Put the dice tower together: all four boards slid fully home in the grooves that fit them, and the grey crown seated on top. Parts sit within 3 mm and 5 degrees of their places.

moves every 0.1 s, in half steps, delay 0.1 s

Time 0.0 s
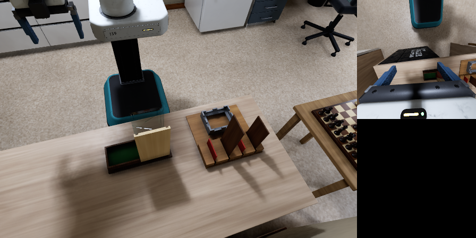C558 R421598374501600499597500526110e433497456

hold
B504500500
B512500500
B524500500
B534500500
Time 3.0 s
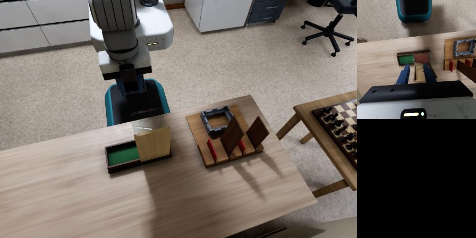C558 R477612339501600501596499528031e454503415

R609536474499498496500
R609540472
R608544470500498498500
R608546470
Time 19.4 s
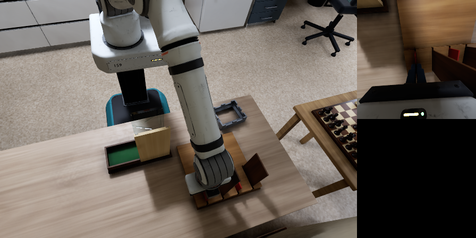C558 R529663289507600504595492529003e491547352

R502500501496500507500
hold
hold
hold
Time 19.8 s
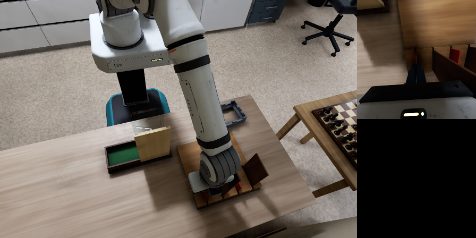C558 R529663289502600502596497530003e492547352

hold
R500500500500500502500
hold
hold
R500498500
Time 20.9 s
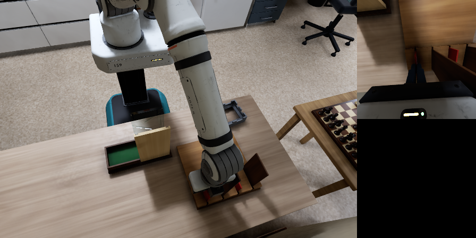C558 R529660289502600502596498530003e492546353

R500484500
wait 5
R500500500
hold
hold
R500500500
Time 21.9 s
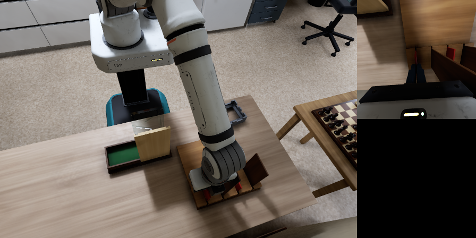C558 R529657289502600502596498530003e492544354

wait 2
R499478504
R497454513
R492432529496500509500
R487426542492498520500
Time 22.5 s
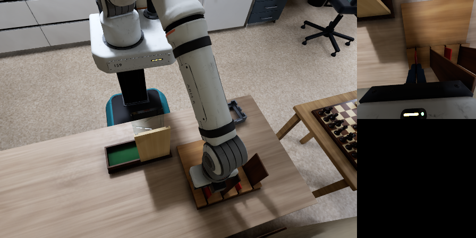C558 R529652290502600502596498529003e491541356

R487428548488498529500
R485436549486498534500
R483442551486498536500
R486446553486498536500
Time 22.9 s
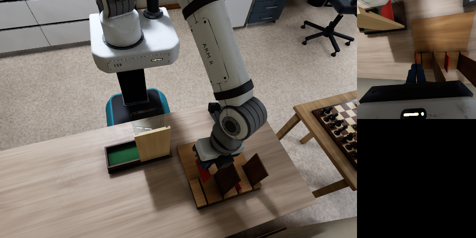C558 R526638300482598493593519530003e492530366

R487448557484498537500
R487450559484498537500
R488452560484498537500
R486456563486498536500
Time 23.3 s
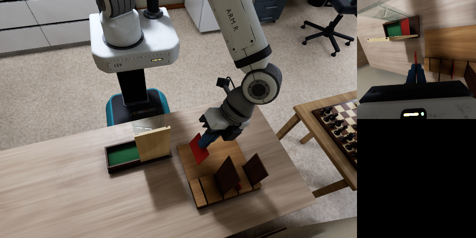C558 R523628311459589482585545528003e496523377

R487460565486498538500
R487464567486498538500
R486470569486500536500
R481478568486500534500
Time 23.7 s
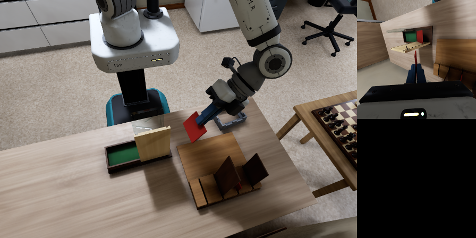C558 R520620324438574473570567523003e500520386

R471492560488500529500
R462508548491498525500
R463518525495500515500
R469518507
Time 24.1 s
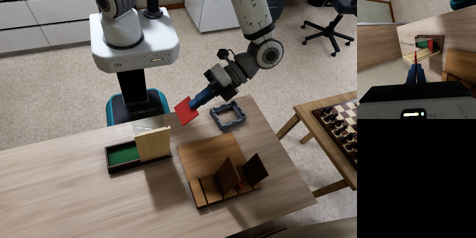C558 R514620335426558468556581518003e504519392

R483512498
hold
hold
hold
hold
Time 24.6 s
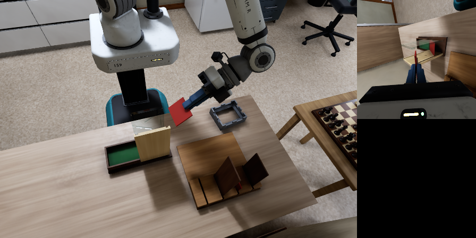C558 R511622335425557468555582517003e504520391

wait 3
R490506500
R482512500
R482512500
R487508499
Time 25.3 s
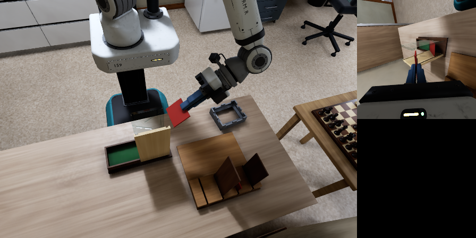C558 R509623335425557468555582517003e504520391

R492506500
R492506502
R492504502
R492504500
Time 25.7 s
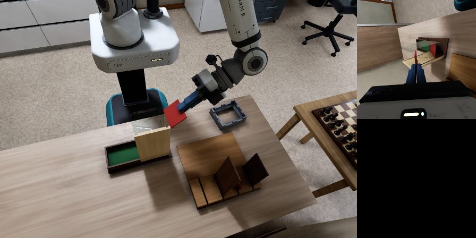C558 R507625335425557468555582517003e504520390

R491506496502504500500
R488508493504508501500
hold
R496504499
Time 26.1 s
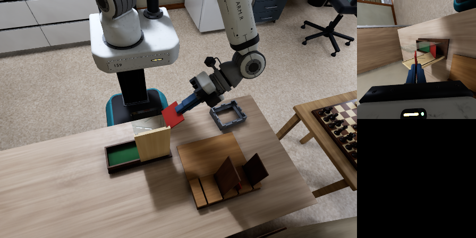C558 R505626334424558471555582517003e503520389

hold
hold
R500500500502502500500
hold
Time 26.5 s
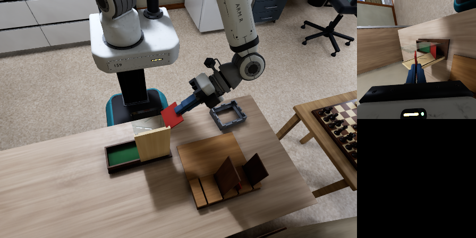C558 R505626334424558471555582517003e504521388

hold
hold
R491506498502502500500
R482512492502506501500
R469522489
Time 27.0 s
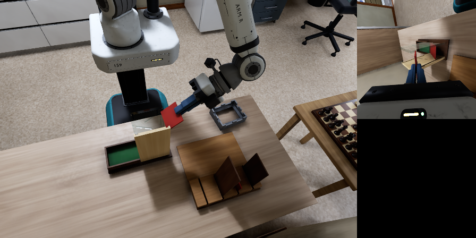C558 R505627334423558472556581517003e503521387

R462526488502502501500
R456530490
R456532490
R463526490
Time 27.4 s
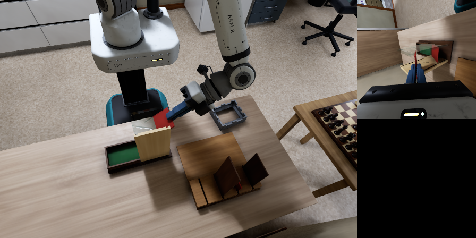C558 R498632332423558475555582517003e502523383

R474518494
R485510497
hold
hold
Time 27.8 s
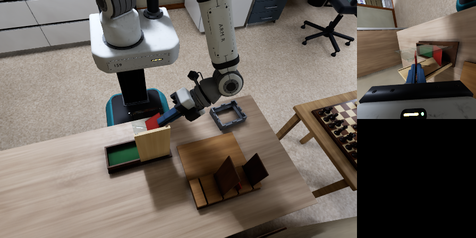C558 R492636330422558475555582517003e501524380

R499500502500500500519
hold
hold
hold
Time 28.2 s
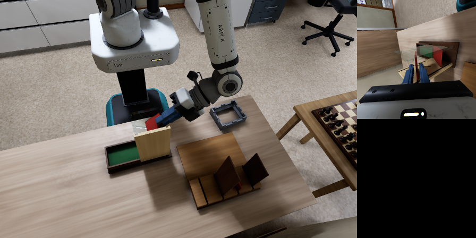C558 R492636330422558475555582517019e501524380

hold
hold
R520486506500500500506
R541470509500500498500
R562456500504500489500
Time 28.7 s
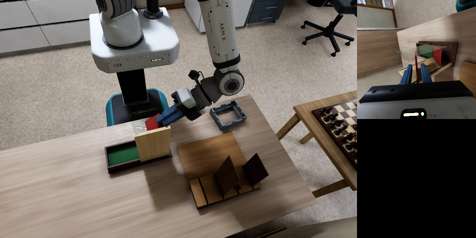C558 R495634331422558475555582517022e502524381

R569452486508502480500
R570456467509502469500
R568464457510500465500
R564468450512500462500
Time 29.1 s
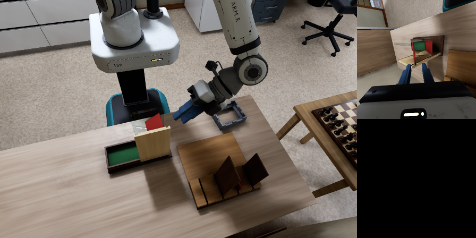C558 R508625327432570478567571521028e500520385

R561470446513500460500
R561474444513500460500
R560476443511500460500
R562480440512500462500
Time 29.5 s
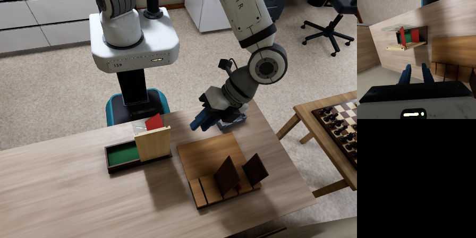C558 R521620316454588485584548526028e495518383

R561482436512500462500
R560488434514500462500
R561494436513500460500
R559506437512500462500
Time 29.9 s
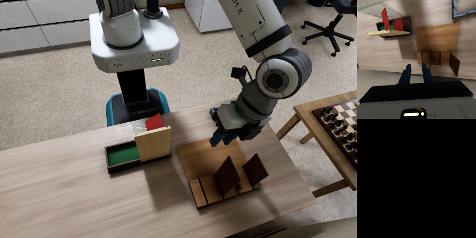C558 R533616304478597494593523529028e493522376

R552520442510502465500
R535532459507502476500
R519536477503500487500
R507524494
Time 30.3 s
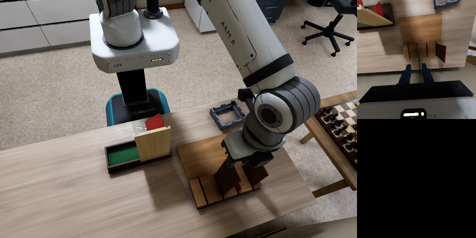C558 R542620293498600500596502529028e494530367

R502510500
hold
hold
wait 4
R500522502
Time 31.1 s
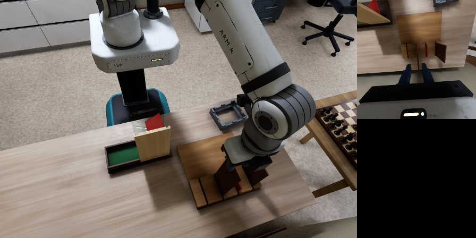C558 R543622293500600500595501530028e494532365

R500544502
R501558504
R500548502
R499528502
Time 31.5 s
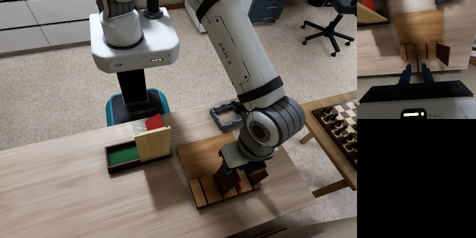C558 R543631293499600500595501530028e495534364

hold
hold
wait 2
R500500500502500500493
hold
